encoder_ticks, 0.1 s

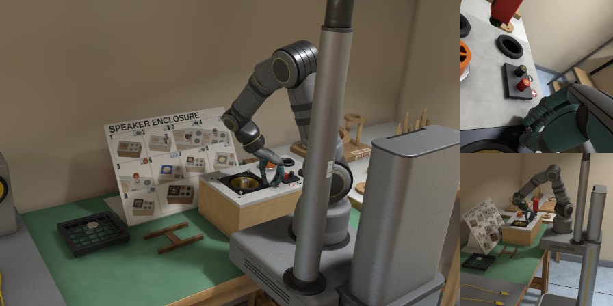R joints -53 16 -51 126 -13 71 144, 316 -51 137, 2 0 -100, -71 -71 -1, 8, tips 12 28 105, 20 48 106, 6 50 105. Torso joints 577. Base. Camera -615 758 729, 75 -54 -38, -56 -82 5
1439,2233,1471,3481,1898,2852,3682,8,12,28,105,20,48,106,6,50,105,577,0,0,2048

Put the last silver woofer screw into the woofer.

1440,2233,1471,3481,1898,2851,3682,24,12,22,105,20,60,105,6,58,105,577,0,0,2048
